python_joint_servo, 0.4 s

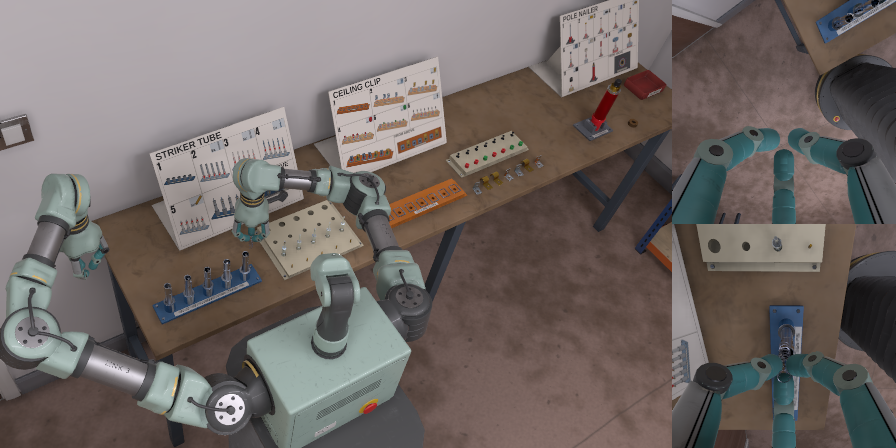R joints 83 24 -76 92 128 -126 -39, 524 -95 187, 0 -1 -100, -87 49 0, 6, tips 0 -10 146, 9 6 146, -10 6 146. L joints 131 51 -111 93 -108 125 -94, 471 332 388, 0 0 -100, 0 -100 0, 9, tips 0 13 147, 11 -6 146, -11 -6 147. Torso joints 365. Base. Camera -476 455 1687, 48 -40 -78, -52 -85 11
right.servo_j([1.455, 0.411, -1.335, 1.608, 2.242, -2.204, -0.673])
right.gripper.move(0.006)
right.move_thumb(0.000, -0.010, 0.146)
right.move_index(0.009, 0.006, 0.146)
right.move_middle(-0.010, 0.006, 0.146)
left.servo_j([2.283, 0.886, -1.943, 1.617, -1.891, 2.174, -1.644])
left.gripper.move(0.009)
left.move_thumb(0.000, 0.013, 0.147)
left.move_index(0.011, -0.006, 0.146)
left.move_middle(-0.011, -0.006, 0.147)
torso.move(0.365)
base.move(0.000, 0.000, 0.000)

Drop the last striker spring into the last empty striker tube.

right.servo_j([1.433, 0.372, -1.325, 1.609, 2.225, -2.209, -0.636])
right.gripper.move(0.000)
right.move_thumb(0.000, 0.001, 0.140)
right.move_index(-0.006, -0.003, 0.136)
right.move_middle(0.004, -0.002, 0.137)
left.servo_j([2.284, 0.885, -1.943, 1.617, -1.891, 2.175, -1.644])
left.gripper.move(0.010)
left.move_index(0.011, -0.007, 0.147)
left.move_middle(-0.011, -0.007, 0.147)
